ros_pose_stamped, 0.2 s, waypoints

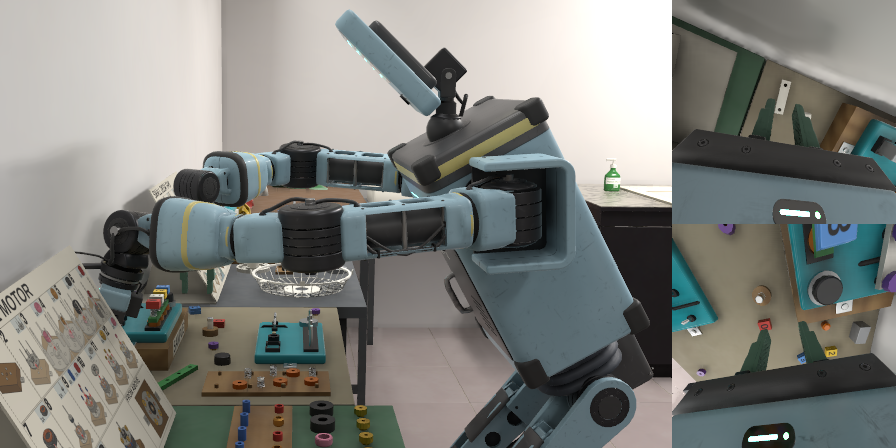R 603 -132 889, 0 0 -100, 100 -2 0, 40. L 733 227 866, 30 5 -95, 15 -99 -1, 25. Base. Camera 446 1525 1297, -8 -98 -16, -100 7 2
right_pose: {position: {x: 0.6031, y: -0.1324, z: 0.8893}, orientation: {x: 0.716, y: 0.699, z: 0.001, w: 0.002}}
right_gripper: {position: 0.0399}
left_pose: {position: {x: 0.7334, y: 0.2267, z: 0.8664}, orientation: {x: -0.985, y: -0.073, z: -0.154, w: 0.014}}
left_gripper: {position: 0.0255}
base: {forward: 0.0000, left: 0.0000, turn_left: 0.000}

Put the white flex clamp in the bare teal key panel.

right_pose: {position: {x: 0.6029, y: -0.1323, z: 0.8894}, orientation: {x: 0.716, y: 0.698, z: 0.001, w: 0.003}}
right_gripper: {position: 0.0403}
left_pose: {position: {x: 0.7363, y: 0.2264, z: 0.8654}, orientation: {x: -0.984, y: -0.077, z: -0.158, w: 0.014}}
base: {forward: 0.0000, left: 0.0001, turn_left: 0.000}
